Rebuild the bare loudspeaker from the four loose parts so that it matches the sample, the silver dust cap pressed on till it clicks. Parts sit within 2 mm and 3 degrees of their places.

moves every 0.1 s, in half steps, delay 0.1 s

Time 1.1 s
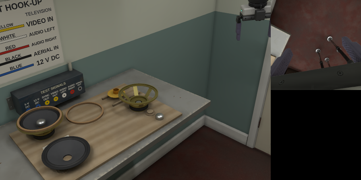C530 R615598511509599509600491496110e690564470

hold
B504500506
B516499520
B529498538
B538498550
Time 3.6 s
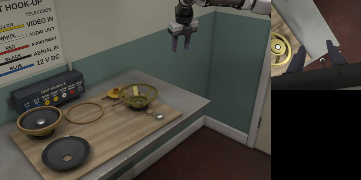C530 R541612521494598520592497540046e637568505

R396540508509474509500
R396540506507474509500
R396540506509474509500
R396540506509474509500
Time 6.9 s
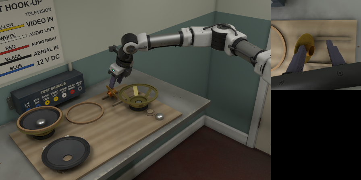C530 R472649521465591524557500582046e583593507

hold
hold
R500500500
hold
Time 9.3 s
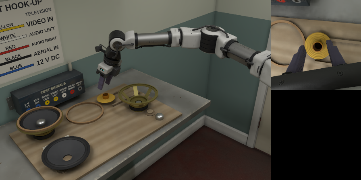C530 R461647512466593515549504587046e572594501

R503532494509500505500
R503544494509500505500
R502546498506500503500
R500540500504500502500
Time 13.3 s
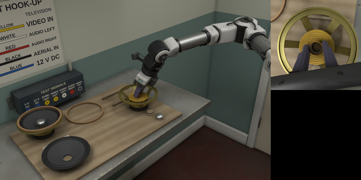C530 R498650497463590522549498587028e606590512

R500510500
R500510500
R500510500
R500512500
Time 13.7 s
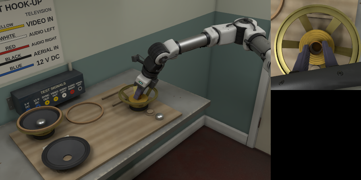C530 R498653497463590522549498587028e606591513

R500512500
R500510500
R500506500
hold
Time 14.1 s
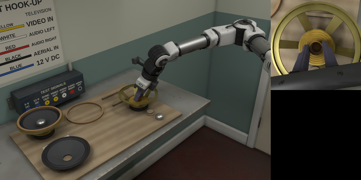C530 R498655497463590522549498587028e606592513

hold
R500502500500500500510
R500502500500500500508
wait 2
R500502500
hold
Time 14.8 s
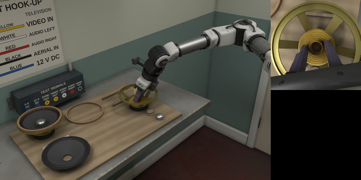C530 R498655497463590522549499587038e606593513

R500484498
R500456498500502500500
R488442479496508500500
R468448447488518503500
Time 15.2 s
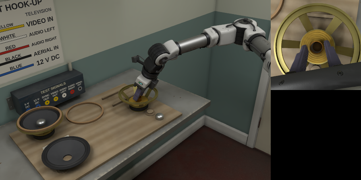C530 R498651497463590522549499587036e606591512

R452464419482526504500
R447480409480530504500
R447490409480532504500
R450496411480532504500
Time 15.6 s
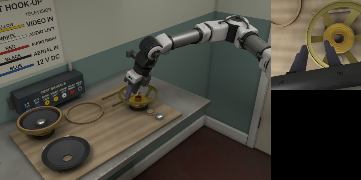C530 R490643482464592518563509577036e593588510

R450500415480530504500
R452504417479530506500
R452506419479530506500
R452506419480530504500
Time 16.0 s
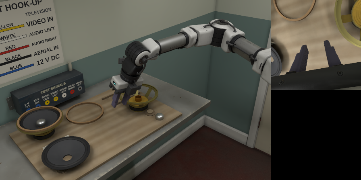C530 R479643464465593513578521558036e578590504

R452506417480530504500
R452508417481532506500
R450512415481532506500
R450514413481530506500
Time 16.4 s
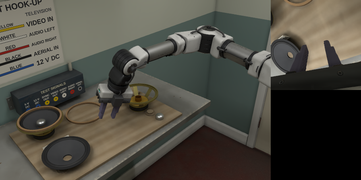C530 R471644449465593507587530538036e564593496

R450518411480528504500
R450522415480528504500
R458526428484522504500
R470530451490516503500
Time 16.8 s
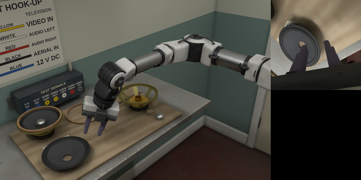C530 R459648429463593501592537510036e551597485

R485526476494510503500
R495514491
hold
hold
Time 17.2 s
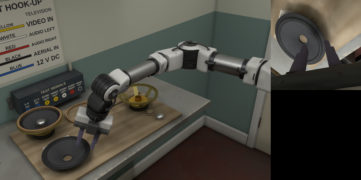C530 R455653422462592500592538501036e547601480

hold
R504514498
R509528495
R508532497
R504526500
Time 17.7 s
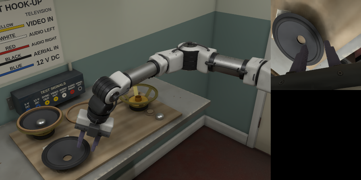C530 R456656421462592500592538501036e547602481

R500516500
R500506500
hold
R500500500
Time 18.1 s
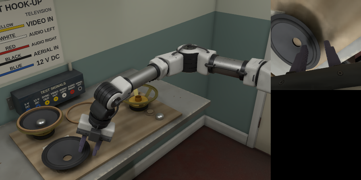C530 R456659421462592500592538501036e547604481

R500500500500500502476
hold
R500500500500500500500
hold
R500500500
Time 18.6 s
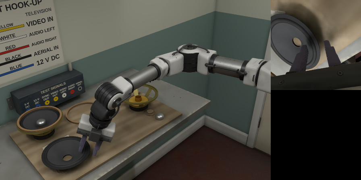C530 R456659421461592500592539501032e547604481

hold
hold
hold
R500478500
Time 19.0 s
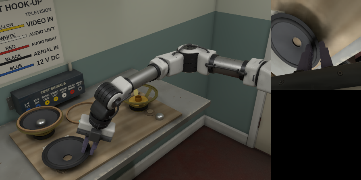C530 R456659421461592500592539501016e547604481

R505456506
R523444528500506498500
R544450553500510498500
R559456572500514496500
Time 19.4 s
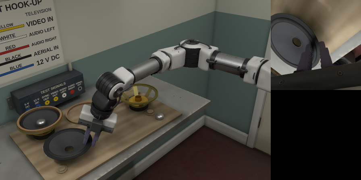C530 R459651425462592501592538499016e549600483

R563466579500516496500
R565470579500516496500
R567472579499516494500
R568472581497516494500
